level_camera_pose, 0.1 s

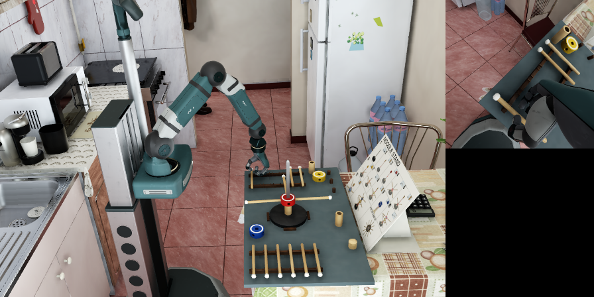R 47 1144 1752, -60 80 3, 80 60 -4, 8, tips 18 30 107, 18 63 108, 6 43 74. Base. Camera 1192, -4 50 87, 100 8 0
R512786688440580503580560496008t500500500i500500500m500500500 B500500500

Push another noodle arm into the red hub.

R511787688440580503580560496008
